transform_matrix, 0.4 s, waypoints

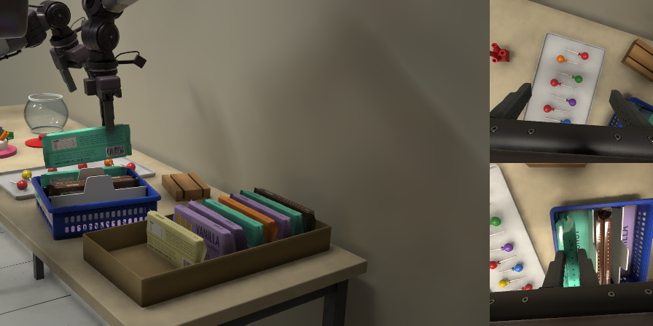R 358 -54 197, 6 -3 -100, -38 -93 0, 18. L 450 162 241, 37 -7 -93, -2 -100 6, 110. Base. Camera -587 -1284 564, 73 62 -28, 66 -75 4
right matrix: 0.924 -0.379 0.060 0.358 -0.378 -0.926 -0.029 -0.054 0.067 0.004 -0.998 0.197; gripper: 0.018
left matrix: 0.928 -0.015 0.371 0.450 0.010 -0.998 -0.065 0.162 0.371 0.064 -0.926 0.241; gripper: 0.110
base: 0.000 0.000 0.000

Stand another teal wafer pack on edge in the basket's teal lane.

right matrix: 0.924 -0.379 0.059 0.353 -0.378 -0.926 -0.027 -0.051 0.064 0.003 -0.998 0.133; gripper: 0.015
left matrix: 0.928 -0.015 0.371 0.450 0.010 -0.998 -0.066 0.162 0.371 0.065 -0.926 0.241
